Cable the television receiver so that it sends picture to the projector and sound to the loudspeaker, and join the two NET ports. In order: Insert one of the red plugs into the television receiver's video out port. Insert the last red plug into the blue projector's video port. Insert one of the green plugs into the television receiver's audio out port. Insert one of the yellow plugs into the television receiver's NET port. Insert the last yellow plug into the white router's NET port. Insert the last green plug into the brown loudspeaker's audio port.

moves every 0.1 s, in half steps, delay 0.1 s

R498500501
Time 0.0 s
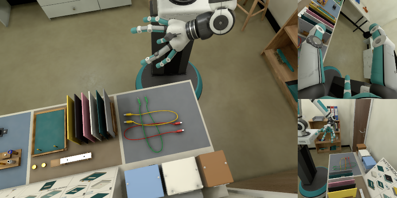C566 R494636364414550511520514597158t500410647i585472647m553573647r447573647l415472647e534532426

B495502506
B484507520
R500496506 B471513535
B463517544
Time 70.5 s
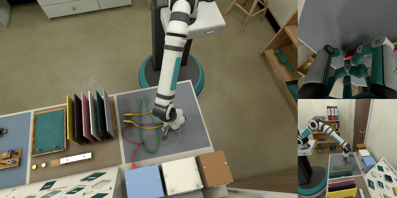C566 R527730317535593506482500598020t500478647i526492608m509513647r491513647l520506593e524613394

R486498498
R492498500
hold
hold
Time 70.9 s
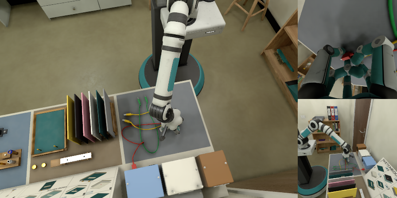C566 R525730316535593506482501598020t500478647i526492608m509513646r491513647l520506593e523613394

hold
Rt500514498m494491497r507491496
Rt500515498
Rt500516496m493491496r507491496
Rt500519492m492490494r507490494
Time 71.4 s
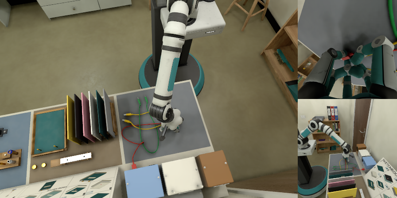C566 R525729316535593506482501598007t500487647i526492608m507508646r494509646l520506593e523613394

R499498502t500521489m491490493r508489493
Rt500522488m492489493
Rt500520488m492488492
Rr508487492
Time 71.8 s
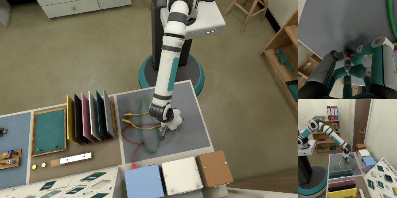C566 R525729316535593506482501598007t500490648i526492608m506510647r494510647l520506593e523613394

Rt500519489m492487491
hold
hold
R499482502
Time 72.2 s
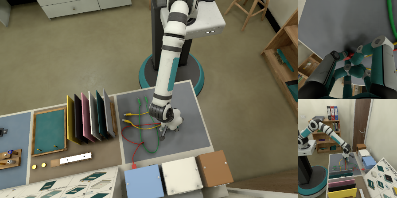C566 R525729316535593506482501598007t500490648i526492608m506510647r494510647l520506593e523613394

R499464502
R499456502
R499462502
R500478500
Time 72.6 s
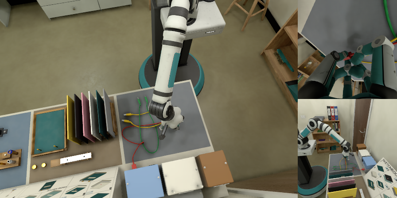C566 R525721316535593506482501598007t500490648i526492608m506510647r494510647l520506593e524610397

hold
R501498502
hold
hold
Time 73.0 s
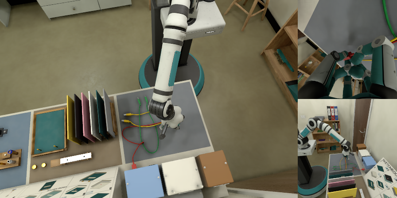C566 R525721316535593506482501598007t500490648i526492608m506510647r494510647l520506593e524609397

R501500475
R503502445
R502506426499496502500
R498504425499490504500
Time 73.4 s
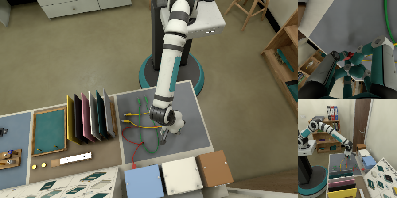C566 R525721306535594506481500598007t500490648i526492608m506510647r494510647l520506593e524617391

R489504458497478510500
R479502494494470513500
R474498511494468513500
R473500515496466513500
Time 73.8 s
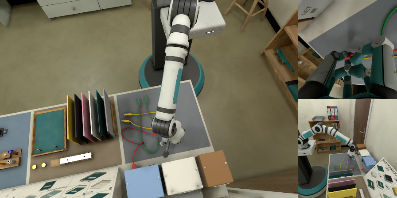C566 R521722301525596510461500592007t500490648i526492608m506510647r494510647l520506593e525623387

R473500513496466513500
R473498513496466513500
R471496515498466514500
R471498515501466513500
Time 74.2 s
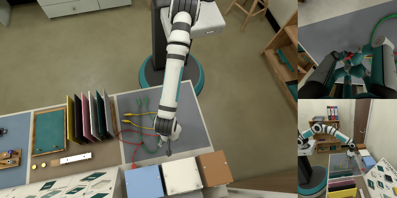C566 R514723304512598513438497579007t500490648i526492608m506510647r494510647l520506593e525621388

R474496511501466513500
R474494511501466513500
R472494511503466513500
R472494511505466514500
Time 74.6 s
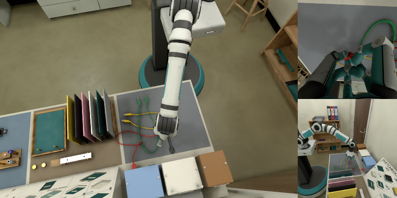C566 R509722306501599515423491563007t500490648i526492608m506510647r494510647l520506593e526620389

R473492509505466512500
R473492509505466512500
R471492508505466512500
R471490507505466512500
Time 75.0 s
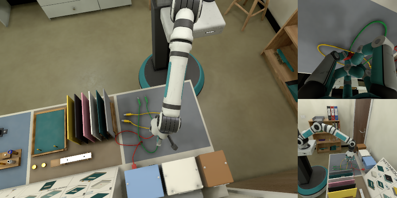C566 R501721308486597517409480536007t500490648i526492608m506510647r494510647l520506593e527619389

R471490507507466512500
R473490507509466513500
R474490505509466511500
R474490505509468511500
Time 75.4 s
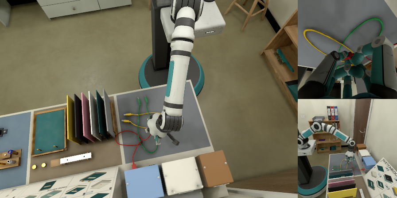C566 R495719309473595518405471510007t500490648i526492608m506510647r494510647l520506593e528618390

R474488505509468511500
R474488503511466511500
R474488503511468511500
R476488504513468512500
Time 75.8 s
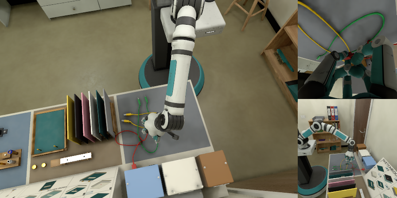C566 R488717309460590517409463484007t500490648i526492608m506510647r494510647l520506593e528617390

R477486502513468512500
R477488502514468510500
R477488500516468511500
R479488500515470513500
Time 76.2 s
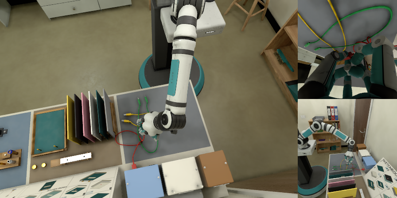C566 R483714309449585515419459457007t500490648i526492608m506510647r494510647l520506593e529616390

R480488499515470513500
R480488499518470511500
R480488499518470511500
R480488499518470511500
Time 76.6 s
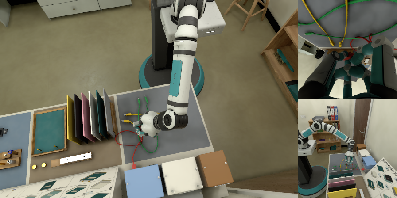C566 R479712308440579513433459437007t500490648i526492608m506510647r494510647l520506593e530616390

R482486497520472512500
R482488497520472512500
R483490495520472512500
R485488496520472512500
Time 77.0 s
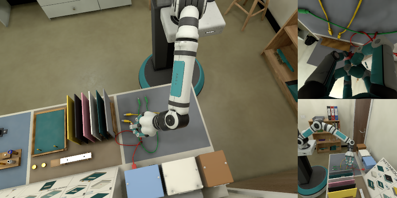C566 R474709307431571510453465419007t500490648i526492608m506510647r494510647l520506593e530616390

R487488494522474512500
R487488494522474512500
R488490492522474512500
R488490492522474512500
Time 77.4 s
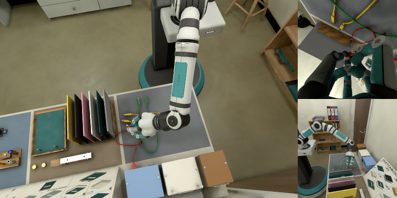C566 R470707305422562505476478405007t500490648i526492608m506510647r494510647l520506593e531617390

R489492493522474512500
R491492493523474513500
R492492492523476513500
R492492490523476513500
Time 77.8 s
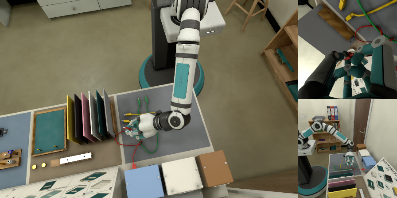C566 R468705303416554500497495400007t500490648i526492608m506510647r494510647l520506593e531617389

R492492490523476513500
R494492490523476513500
R494494490523476513500
R497496489525478513500
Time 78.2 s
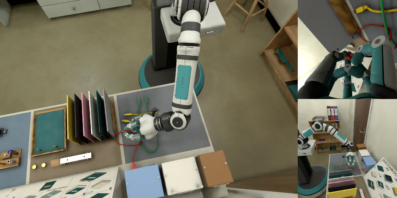C566 R467704300412547494513511402007t500490648i526492608m506510647r494510647l520506593e532618389

R497496489525478515500
R497496487525478515500
R499496487525478515500
R501498488525478515500
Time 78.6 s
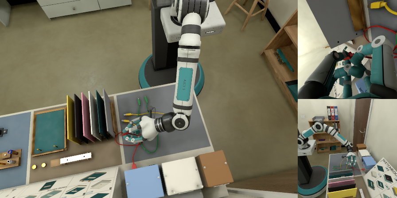C566 R466703296409538486528535411007t500490648i526492608m506510647r494510647l520506593e532620388

R503498488525480513500
R503498488525480513500
R504500487525478515500
R504502487523480515500
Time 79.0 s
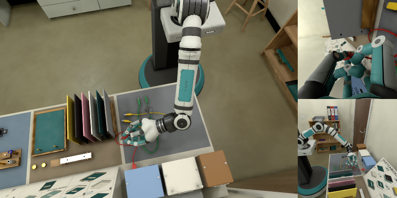C566 R467703293408532479536553423007t500490648i526492608m506510647r494510647l520506593e533620387

R502500492514488510500
hold
R501498502500500500500
hold
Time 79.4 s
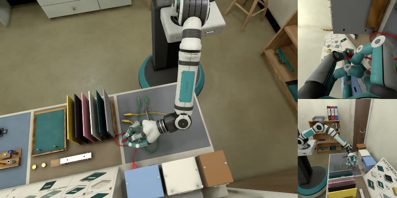C566 R467703292408529475538562431007t500490648i526492608m506510647r494510647l520506593e533621387

R499498502
R499498502502500501500
R501500496511492507500
R505502489521484514500
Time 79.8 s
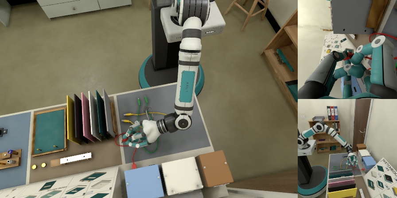C566 R468703291408528474538565434007t500490648i526492608m506510647r494510647l520506593e533621386

R508504486527480516500
R510504486527480516500
R510504486526480518500
R513504485524482517500
